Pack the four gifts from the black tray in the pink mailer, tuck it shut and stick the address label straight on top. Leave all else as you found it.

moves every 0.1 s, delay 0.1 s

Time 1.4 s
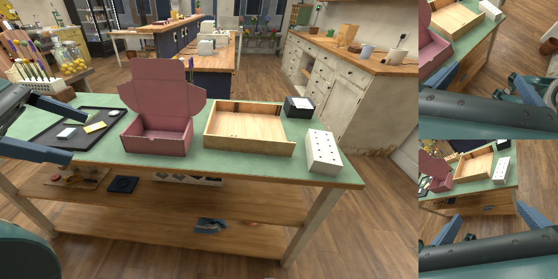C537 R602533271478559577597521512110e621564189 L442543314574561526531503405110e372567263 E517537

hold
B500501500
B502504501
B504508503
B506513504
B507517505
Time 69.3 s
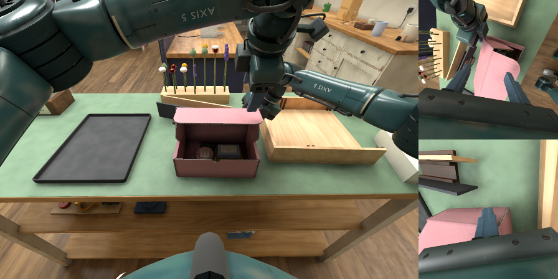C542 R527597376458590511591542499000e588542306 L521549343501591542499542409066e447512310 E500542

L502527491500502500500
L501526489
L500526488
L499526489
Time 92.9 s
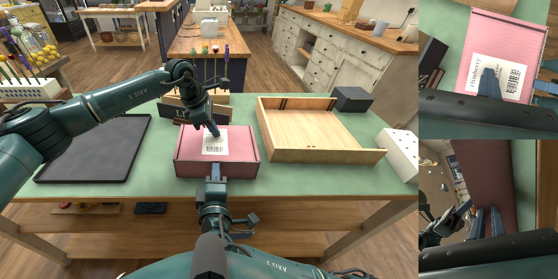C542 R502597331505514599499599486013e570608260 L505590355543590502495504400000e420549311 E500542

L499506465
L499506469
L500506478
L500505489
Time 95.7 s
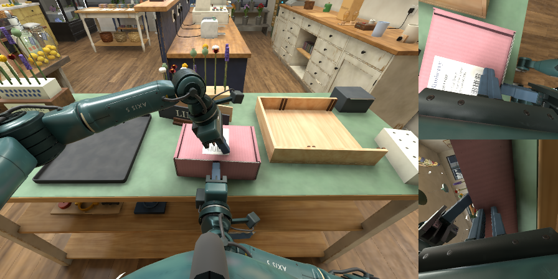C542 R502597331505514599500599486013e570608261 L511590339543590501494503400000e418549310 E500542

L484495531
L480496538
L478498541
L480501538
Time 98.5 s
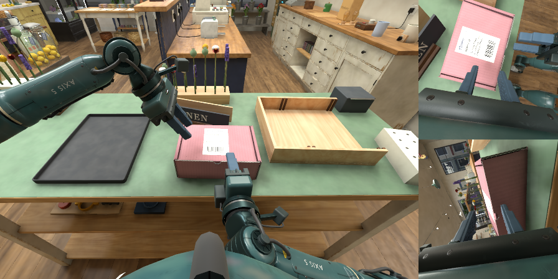C542 R512586327495523597501597477050e582604261 L483572342552585502502502400044e395545299 E500542

R508491501498498500500 L466481506499496493500
L476487505500497495500
L488494502
L497498501500499499500
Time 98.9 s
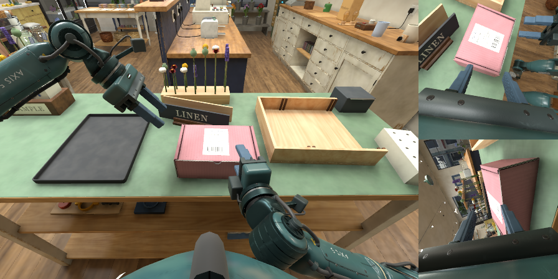C542 R516581327491526596502596474050e586602263 L468564345561579505508500400059e385545291 E500542

L500500500
hold
R501499501500501500500
R506493504501503500500
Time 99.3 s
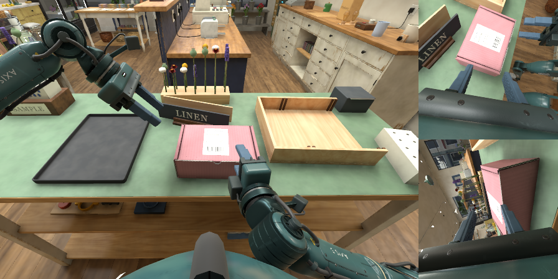C542 R516581327491526596502597474050e586602263 L467563345562579506509500400059e385545291 E500542

R512485509501506500500
R518476513502510500500
R522470516502513500500
R524469517502513500500
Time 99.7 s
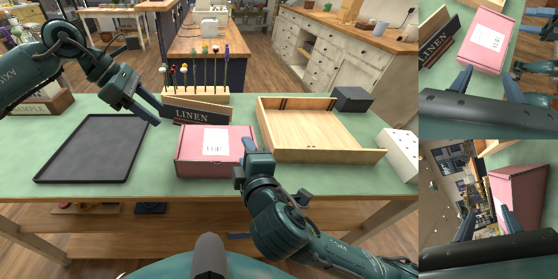C542 R520576331499525597500597475050e584601266 L467563345562579506509500400059e384545291 E500542

R522472516502512500500
R517479512502509499500
R512485508502507499500
R506492504
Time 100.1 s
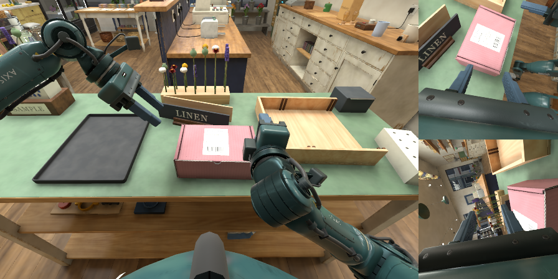C542 R529564337515522596497598478050e579599274 L467563345562579506509500400059e385545291 E500542

R502497501
hold
hold
hold
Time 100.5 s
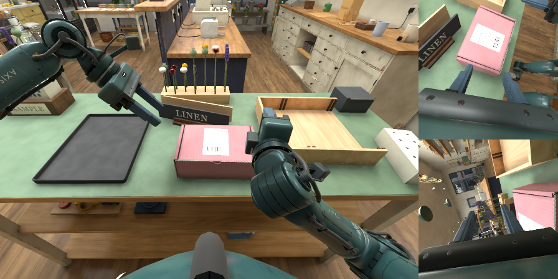C542 R531562338518521596496598480050e578599276 L467563345562579506509500400059e385545291 E500542

hold
hold
hold
hold
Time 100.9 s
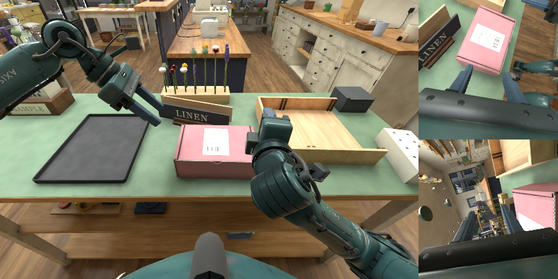C542 R531562338518521596496598480050e578599276 L467563345562579506509500400059e385545291 E500542

hold
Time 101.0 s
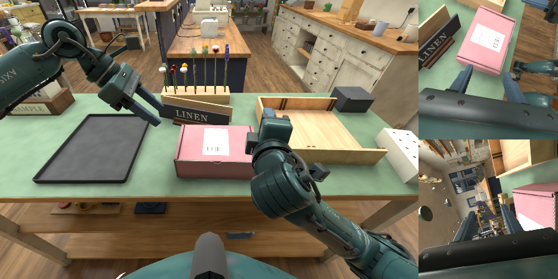C542 R531562338518521596496598480050e578599276 L467563345562579506509500400059e385545291 E500542

hold
hold
hold
hold
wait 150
done
